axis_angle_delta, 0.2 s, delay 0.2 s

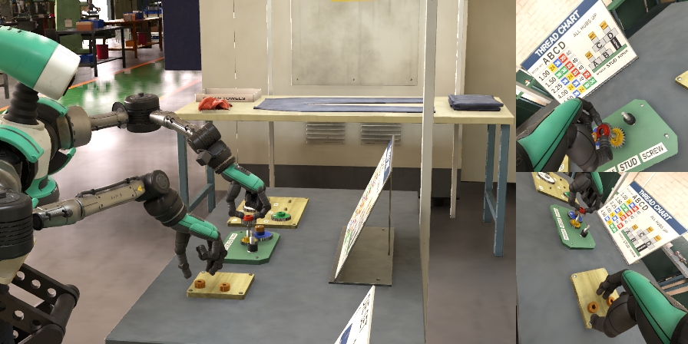R 474 -200 48, 0 0 -100, 91 41 0, 35, tips 15 22 124, 24 72 126, 6 72 125, -10 40 66, -22 39 59. L 593 59 71, 0 0 -100, -98 21 -1, 10, tips 18 -29 107, 18 -63 108, 6 -45 63, -10 -43 56, -22 -42 51. Camera 497 -1736 619, 6 97 -23, 100 -7 -2

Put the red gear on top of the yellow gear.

right position: 0.0 0.0 0.0; gripper: 3.5; thumb: 0.0 0.0 0.0; index: 0.0 0.1 0.0; middle: 0.0 0.0 0.0; ring: 0.0 0.0 0.0; little: 0.0 0.0 0.0
left position: 0.1 0.0 -0.8; rotation: 0.08 0.02 1.00 2.7; gripper: 0.0; thumb: 0.0 -0.6 -0.3; index: 0.2 1.0 -0.5; middle: 0.0 0.0 0.0; ring: 0.0 0.0 0.0; little: 0.0 0.0 0.0
